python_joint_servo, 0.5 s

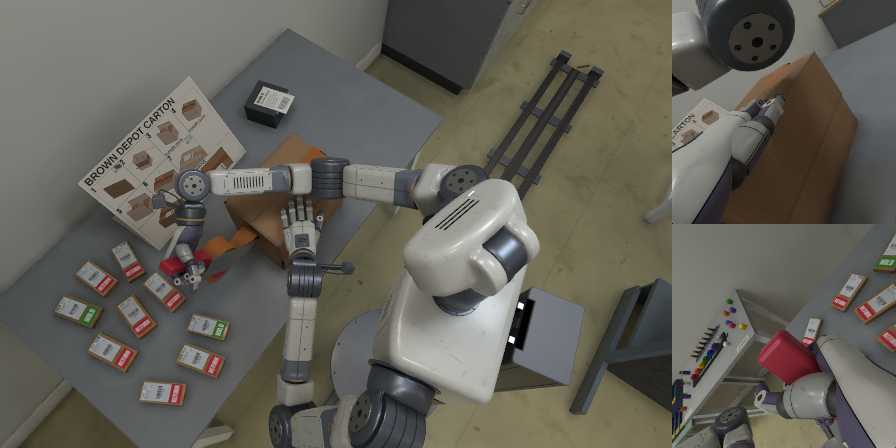R joints 59 4 -44 66 97 -83 45, 519 134 320, -80 55 -23, 58 64 -50, 0, tips 38 38 121, 19 34 76, 5 32 75, -8 28 73, -18 29 75. L joints 24 15 -59 122 21 -63 12, 384 -124 162, 17 -29 -94, -47 82 -33, 30, tips 55 -104 74, 27 -143 97, 4 -154 102, -18 -145 98, -40 -122 85. Torso joints 754. Base. Camera 174 244 1227, 13 -37 -92, -92 -40 3
right.servo_j([1.034, 0.071, -0.774, 1.152, 1.697, -1.440, 0.778])
right.gripper.move(0.000)
right.move_thumb(0.038, 0.038, 0.121)
right.move_index(0.019, 0.034, 0.076)
right.move_middle(0.005, 0.032, 0.075)
right.move_ring(-0.008, 0.028, 0.073)
right.move_little(-0.018, 0.029, 0.075)
left.servo_j([0.423, 0.263, -1.026, 2.124, 0.370, -1.096, 0.211])
left.gripper.move(0.030)
left.move_thumb(0.055, -0.104, 0.074)
left.move_index(0.027, -0.143, 0.097)
left.move_middle(0.004, -0.154, 0.102)
left.move_ring(-0.018, -0.145, 0.098)
left.move_little(-0.040, -0.122, 0.085)
torso.move(0.754)
base.move(0.000, 0.000, 0.000)

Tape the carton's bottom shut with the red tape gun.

right.servo_j([1.033, 0.091, -0.775, 1.176, 1.695, -1.453, 0.795])
right.move_thumb(0.039, 0.040, 0.121)
right.move_index(0.019, 0.034, 0.073)
right.move_middle(0.006, 0.033, 0.072)
right.move_ring(-0.009, 0.027, 0.070)
right.move_little(-0.016, 0.027, 0.071)
left.servo_j([0.429, 0.258, -1.029, 2.116, 0.375, -1.116, 0.213])
left.gripper.move(0.027)
left.move_index(0.027, -0.142, 0.099)
left.move_middle(0.004, -0.149, 0.107)
left.move_ring(-0.018, -0.143, 0.099)
